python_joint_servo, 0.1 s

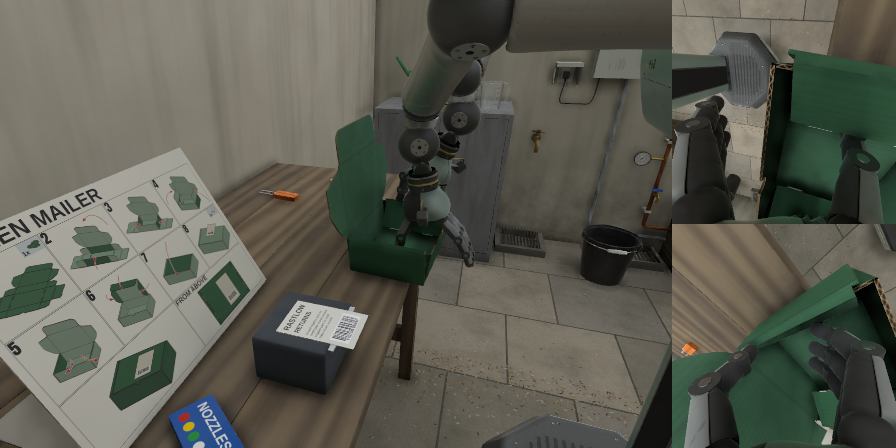R joints 93 20 -114 109 -68 -28 36, 528 -80 78, 40 -4 -92, -72 61 -33, 59, tips 0 -40 145, 23 37 147, 0 36 146, -23 37 146. L joints 92 13 -119 92 -65 12 -12, 455 64 33, -19 2 -98, 98 1 -19, 126, tips 0 75 145, 23 -74 147, 0 -74 147, -23 -74 147. Torso joints 822. Base. Camera 384 833 460, 31 -85 -43, -94 -34 -1
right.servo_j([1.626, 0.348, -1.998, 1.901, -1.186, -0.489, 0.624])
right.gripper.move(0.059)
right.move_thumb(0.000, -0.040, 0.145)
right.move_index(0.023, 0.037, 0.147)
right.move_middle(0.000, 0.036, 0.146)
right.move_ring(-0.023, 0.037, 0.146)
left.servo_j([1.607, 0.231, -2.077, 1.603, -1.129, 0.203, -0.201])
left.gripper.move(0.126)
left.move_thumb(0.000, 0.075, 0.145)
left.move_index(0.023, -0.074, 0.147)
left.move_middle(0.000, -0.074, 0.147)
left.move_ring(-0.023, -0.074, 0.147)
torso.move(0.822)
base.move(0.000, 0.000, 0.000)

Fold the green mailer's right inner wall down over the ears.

right.servo_j([1.616, 0.358, -2.012, 1.885, -1.151, -0.472, 0.523])
right.gripper.move(0.045)
right.move_thumb(0.000, -0.035, 0.146)
right.move_index(0.023, 0.036, 0.147)
right.move_middle(0.000, 0.037, 0.146)
right.move_ring(-0.023, 0.036, 0.146)
left.servo_j([1.606, 0.231, -2.077, 1.597, -1.130, 0.207, -0.204])
left.move_thumb(0.000, 0.076, 0.144)
left.move_index(0.023, -0.074, 0.146)
